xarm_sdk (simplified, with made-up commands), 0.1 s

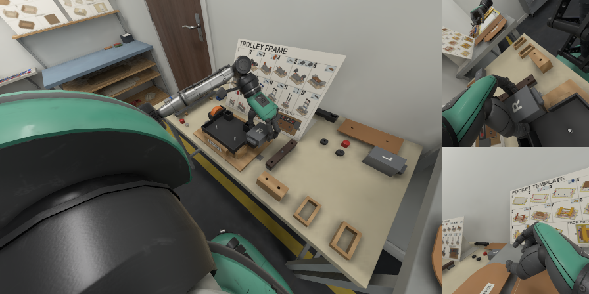R 471 -322 945, 25 84 -47, 90 -2 44, 17, tips 15 24 124, 15 69 126, 7 43 74, -10 40 66, -21 39 60. L 457 271 854, 1 -1 -100, 2 100 -1, 69, tips 16 -4 124, 24 -88 126, 6 -89 126, -10 -41 60, -22 -40 54. Base. Head 47 44. Camera 127 60 1250, 36 52 -77, 72 -68 -12
right.set_servo_cartesian([470.7, -321.9, 945.2, 137.2, -49.8, 123.9])
right.set_gripper_position(151)
right.move_thumb(15.2, 24.1, 124.3)
right.move_index(15.2, 69.3, 125.5)
right.move_middle(6.6, 43.0, 73.7)
right.move_ring(-9.9, 40.5, 66.0)
right.move_little(-21.4, 39.1, 59.5)
left.set_servo_cartesian([457.5, 270.6, 853.9, -179.2, 0.4, 178.7])
left.set_gripper_position(615)
left.move_thumb(15.7, -4.1, 124.4)
left.move_index(23.5, -88.3, 125.6)
left.move_middle(6.3, -88.8, 125.5)
left.move_ring(-9.9, -40.5, 60.2)
left.move_little(-21.5, -40.1, 54.0)
base.move(0.0, 0.0, 0.0)
head.move(47.2, 44.3)

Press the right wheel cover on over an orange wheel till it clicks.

right.set_servo_cartesian([470.7, -321.7, 945.3, 137.2, -49.8, 123.9])
right.set_gripper_position(149)
right.move_thumb(15.2, 24.0, 124.3)
right.move_index(15.0, 69.2, 125.1)
right.move_middle(6.5, 43.4, 73.9)
right.move_little(-20.9, 39.2, 59.3)
left.set_servo_cartesian([457.6, 270.7, 855.2, -179.2, 0.4, 178.7])
left.set_gripper_position(630)
left.move_thumb(15.0, -3.3, 124.3)
left.move_index(23.5, -89.1, 125.5)
left.move_middle(6.3, -89.7, 125.5)
left.move_ring(-10.0, -40.7, 61.7)
left.move_little(-20.7, -38.2, 57.3)
